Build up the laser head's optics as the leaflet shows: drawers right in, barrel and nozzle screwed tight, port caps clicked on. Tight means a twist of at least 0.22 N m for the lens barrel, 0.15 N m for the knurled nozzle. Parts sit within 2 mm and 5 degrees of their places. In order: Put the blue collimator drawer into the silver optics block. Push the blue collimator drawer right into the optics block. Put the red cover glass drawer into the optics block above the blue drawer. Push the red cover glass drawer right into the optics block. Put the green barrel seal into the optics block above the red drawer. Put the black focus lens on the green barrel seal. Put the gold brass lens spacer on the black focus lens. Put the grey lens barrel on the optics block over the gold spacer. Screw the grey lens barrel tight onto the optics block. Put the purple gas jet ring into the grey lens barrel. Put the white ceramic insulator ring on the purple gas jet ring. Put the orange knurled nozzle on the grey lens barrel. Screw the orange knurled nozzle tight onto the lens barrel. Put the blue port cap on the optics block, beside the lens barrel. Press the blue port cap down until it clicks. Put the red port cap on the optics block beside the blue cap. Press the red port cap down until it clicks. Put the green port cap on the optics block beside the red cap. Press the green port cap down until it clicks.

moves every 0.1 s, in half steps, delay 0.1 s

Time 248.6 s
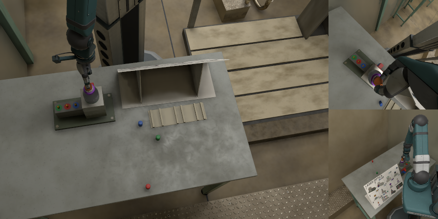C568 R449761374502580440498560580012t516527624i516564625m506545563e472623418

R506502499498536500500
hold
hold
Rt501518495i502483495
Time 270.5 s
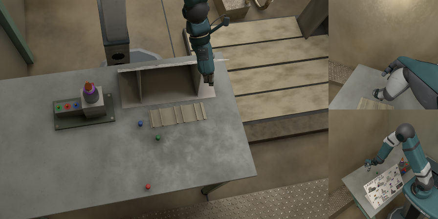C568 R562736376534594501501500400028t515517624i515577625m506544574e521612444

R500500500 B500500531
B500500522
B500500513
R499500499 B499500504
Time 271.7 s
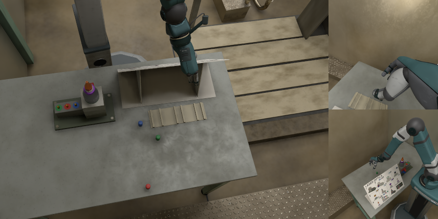C568 R536736371534594502507500400028t515517624i515577625m506544574e491612436

B437500499
B441500499
B448500499
B456500500
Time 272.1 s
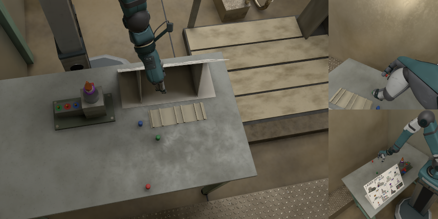C568 R510736363534594502507500400028t515517624i515577625m506544574e467612429

B466500500
B477500500
B489500500
B498500495
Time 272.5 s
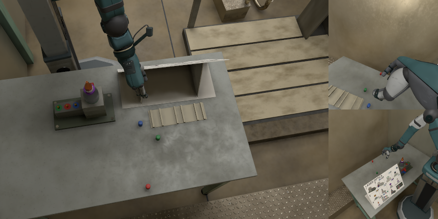C568 R500736360534594502507500400028t515517624i515577625m506544574e456612425

B501500485
B501500472
R496500499 B500500460
R496500499 B500500450
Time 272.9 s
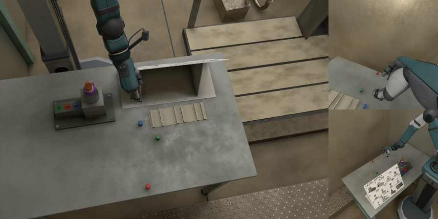C568 R490736352534594499497500400028t515517624i515577625m506544574e453612423

B500500441
R500500500 B500500434
B500500428
B500500425
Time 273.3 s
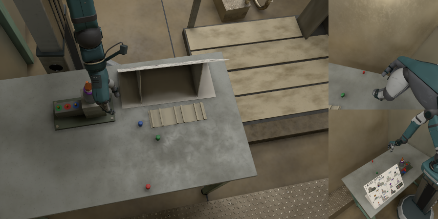C568 R466736340533594492476500403028t515517624i515577625m506544574e445612417

B500500424
B500500426
B500500430
B500500436
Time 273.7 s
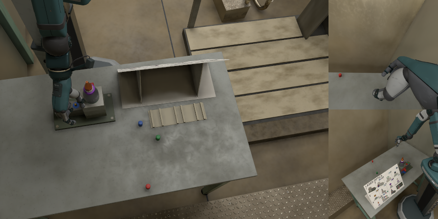C568 R438736333531594485455500410028t515517624i515577625m506544574e434612413

B500500444
B500500453
B500500464
R500500500 B500500476
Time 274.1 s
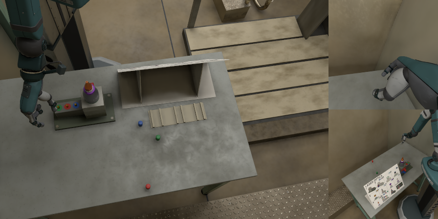C568 R421736332528594481444500417028t515517624i515577625m506544574e427612411

R502500500 B500500488
hold
hold
R508504499503492505500t500502500i500498500 B500500500
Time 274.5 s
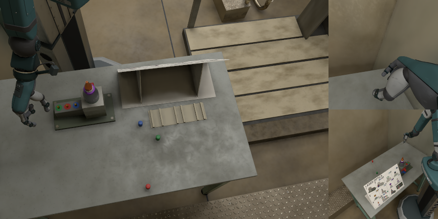C568 R419736332528594480443500418028t515517624i515577625m506544574e426612411

R517508496509482509500t500503500i500497500
R527514494514472516500t501512499i501489499m500500498
R537520493517460521500t501504500i501496500m500500499
R547526492523450525500t501513498i501487498m500500498
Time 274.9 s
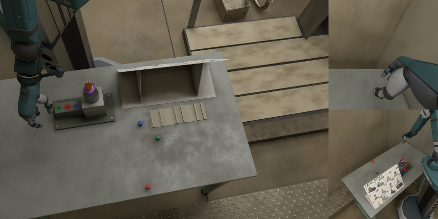C568 R426741332517598498466504406017t516525624i516569625m506544573e428613408

R553530493524442528500t499495501i499504501m500500501
R557530494524436528500t499494501
R559532496523436525500
R561532500523434525500t500497500i500503500
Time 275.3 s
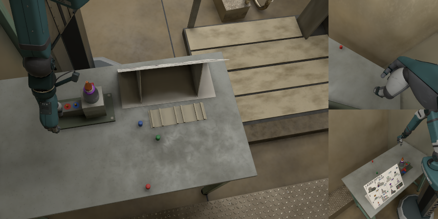C568 R436748332492598519511520403022t515521625i515573626m506544574e433618402

R560532502523432523500
R560532502521432521500
R560534504520432519500
R557534508520432519500
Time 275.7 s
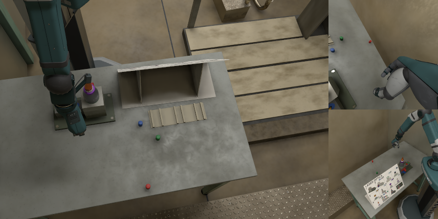C568 R448755332464591523553539425023t515521624i515573625m506544574e441625395

R557534512520430517500
R557532514520430515500
R555532514520430513500
R552534515519430511500
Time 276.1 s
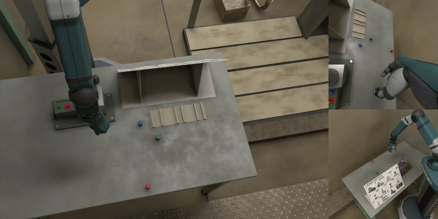C568 R458761335447584513575554462023t515521624i515573625m506544574e450633389

R550534517519430509500
R550532519521430509500
R548532519521430507500
R546532518522430505500
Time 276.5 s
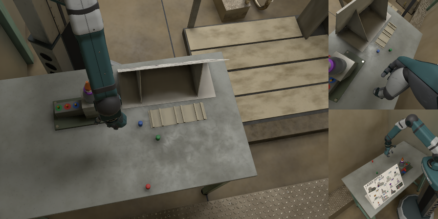C568 R468768338439579495578561514023t515521624i515573625m506544574e459641386

R544532520524430503500
R543532522524430501500
R543532522526430500500
R541532522527430498500
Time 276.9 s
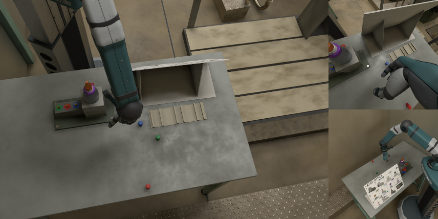C568 R480776342448582477552552568023t515521624i515573625m506544574e468651385

R539532524529432496500
R539532524529432494500
R539532522531434492500
R539534524534434490500
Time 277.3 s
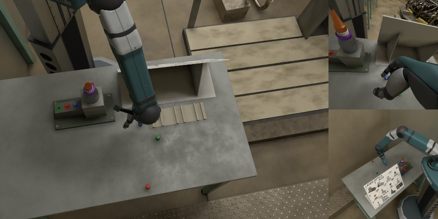C568 R488782347463589473516535592023t515521624i515573625m506544574e476662385

R539536524534436489500
R535540521534440489500
R532542518534446489500
R526548516530456490500
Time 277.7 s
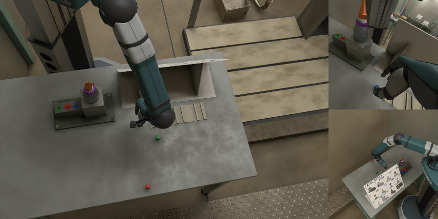C568 R497791352481597485474509596023t515521624i515573625m506544574e482677386

R520550513521468491500
R511544508513480494500
R504532503506492497500
R500518500
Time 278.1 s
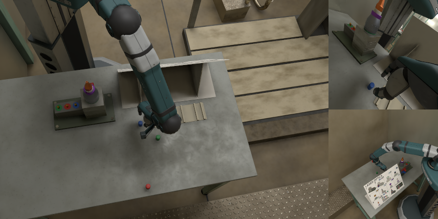C568 R500801354487599494458500591023t515521624i515573625m506544574e483691387

R500508500
hold
R500500500
hold
hold
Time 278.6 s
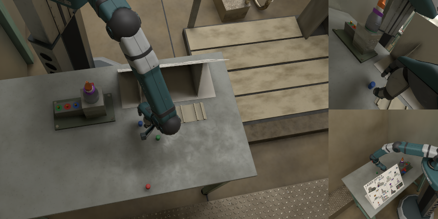C568 R500802354487599494458500591023t515521624i515573625m506544574e483692387

hold
R495516503
R493534507
R491550507
R492556503
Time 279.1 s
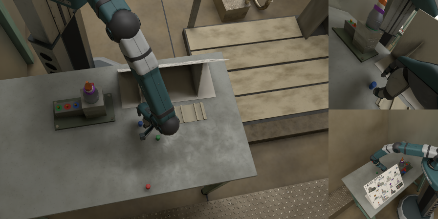C568 R498808355487599494458500591023t515521624i515573625m506544574e483697388

R492546499
R494532499
R498518500
hold
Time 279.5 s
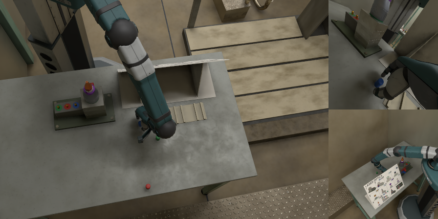C568 R497816355487599495459500591023t515521624i515573625m506544574e481707389

R500500500500500500500
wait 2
Rt500506500i500494500
Rt500502500i500498500
Rt500506499i500495499m500500499
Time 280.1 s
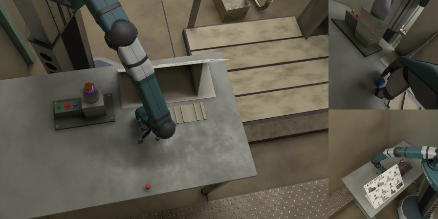C568 R497816355487599495459500591019t515523624i515571625m506544574e481707389

Rt500504500i500495500m500500501
Ri500496500
Rt500502500i500497500m500500501
Rt500503500i500496500
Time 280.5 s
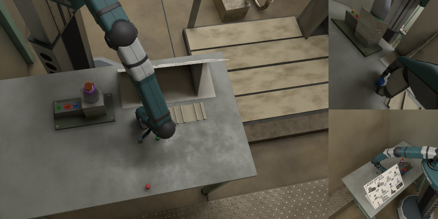C568 R497816355487599495459500591013t515527624i515566625m507544575e481707389

Rt500499500i499500500
Rt500504499i500496499m500500499
Rt500504500i500495500m499500500
Ri500496500
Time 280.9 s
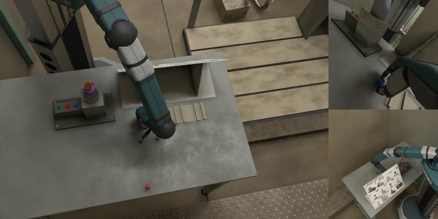C568 R497816355487599495459500591008t515530624i515562625m506544574e481707389

Rt500498500i500501500
Rt500502499i500498499m500500499
Rt501506498i501494498m501500497
Rt501508498i501493498
Ri501493498m500500497
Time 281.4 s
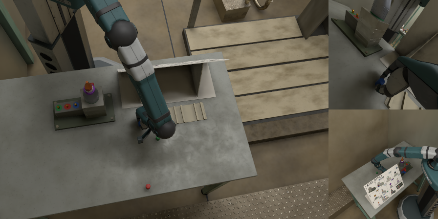C568 R497816355487599495459500591006t515531624i516561625m507544572e481707389

Rm500500497
Rt500504499i501496499m500500497
Rt500502500i500498500m500500497
Rm500500497
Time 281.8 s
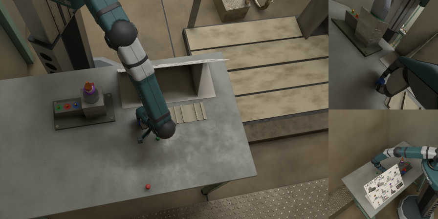C568 R497816355487599495459500591007t515531624i516561625m507544569e481707389

R500494500
R500476500498502500500t500504499i500497499m500500499
R496454497494508501500
R487434494487518504500
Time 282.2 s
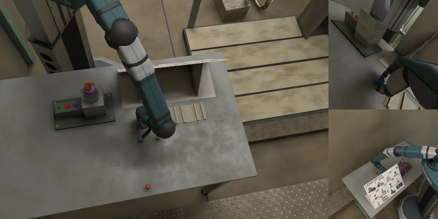C568 R497811355487599492461502592007t515531624i515561625m507544567e482698387

R475428492479532509500i500496499m500500501
R467440489468548512500t500505499i501495499
R462458485464560513500t500506499i501494498m500500499
R460472484464564511500t501507499i501493498m500500498
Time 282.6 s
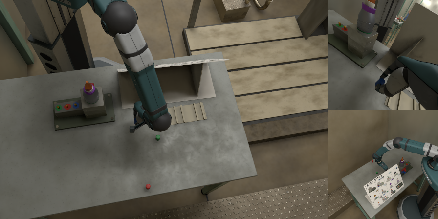C568 R491799353476595479487518597006t515531624i516561625m507544568e479676384

R460480484464564509500t501508498i501492498m500500497
R460484482467566508500t501509498i501492498
R460486482469568506500m500501498
R460486482471570504500m500501498
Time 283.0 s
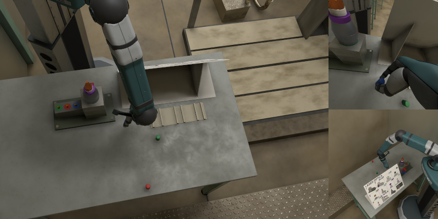C568 R480794348455585472537546581006t515532624i516561625m507544564e473665382

R460486482471570502500
R460486484472570500500
R457486486474570498500
R457486486476570497500
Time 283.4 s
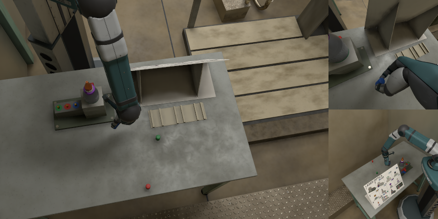C568 R472791345443580481567559545006t515532624i515561625m507545563e465657381

R457486488476570495500
R457486490477570493500
R454486494477570491500
R454484496477572489500
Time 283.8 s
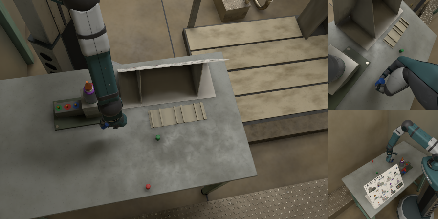C568 R461788343442581501581558486006t515532624i515561625m507545563e456650381

R454484500480570487500
R451484505480570485500
R450484509480570483500
R449484515478570481500
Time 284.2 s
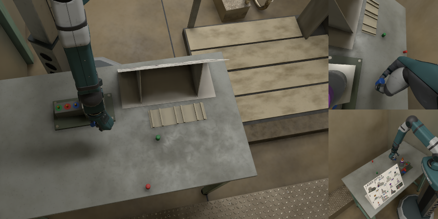C568 R452785344454588515568545443006t515532624i515561625m507545563e447643382

R449486521478568481500
R448486529479568479500
R446486537479568477500
R447490547477566475500
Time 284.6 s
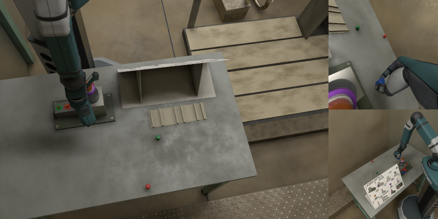C568 R443782350478596518534524409006t515532624i515561625m507545563e438638384

R450496554477564475500
R456504559477560475500
R462516557481552477500
R471534551485542480500
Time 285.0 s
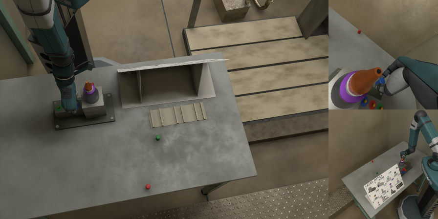C568 R434782361504600505490505401006t515532624i515561625m507545563e430641382

R478544539488530486500
R489542523493514493500t500506498i501493498
R495530507498506498500t500503499i500496499
R498516502i500497499m500499502
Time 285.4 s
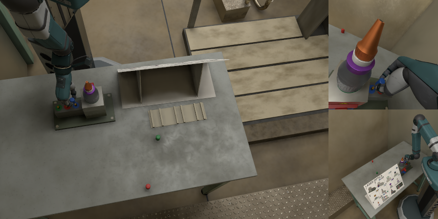C568 R431791368513599496472500404007t515531624i515561625m507545563e426654377

Rm500499503
Rm500499503
Rm500500503
hold
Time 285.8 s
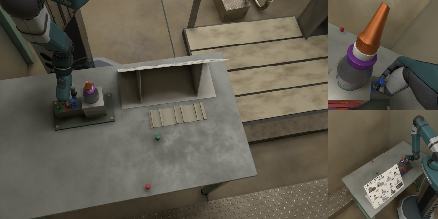C568 R431791368513599496472500404006t515531624i515561625m507544567e426654377

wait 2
R504502503500498500500
R508506503
R506504503
hold
